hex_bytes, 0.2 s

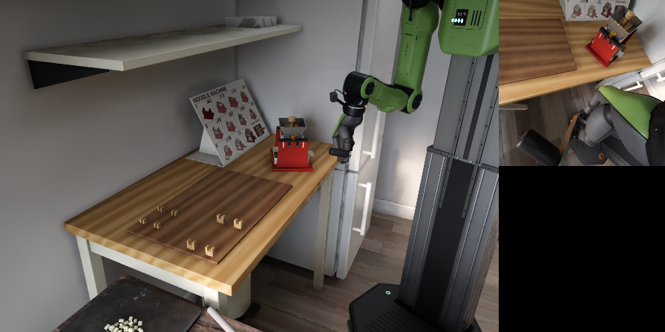R 286 465 1081, 5 83 -55, -21 55 81, 5, tips 16 34 124, 15 63 125, 7 45 62, -11 43 55. Base. Camera 1467, 0 41 91, 100 0 0

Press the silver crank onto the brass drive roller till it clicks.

800800800800800800FFF8008008008008008008008008008008008008D87F568C
